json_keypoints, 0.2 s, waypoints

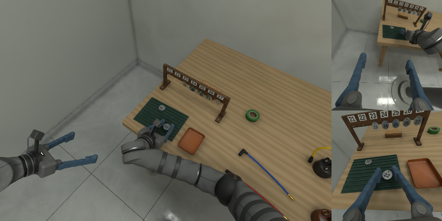R 574 48 49, 74 -43 -52, -49 -87 3, 31. L 415 349 155, 59 -52 -62, -63 -77 5, 124. Camera 132 42 829, 56 1 -83, 3 -100 0
{"right": {"points": [485.6, 99.3, 111.5, 586.7, 70.0, 48.5, 562.0, 25.8, 49.9]}, "left": {"points": [344.2, 411.2, 229.1, 368.9, 293.1, 158.3, 460.3, 404.1, 151.4]}}

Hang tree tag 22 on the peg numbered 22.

{"right": {"points": [500.6, 92.6, 123.8, 609.2, 66.8, 73.8, 593.1, 23.3, 84.0]}}
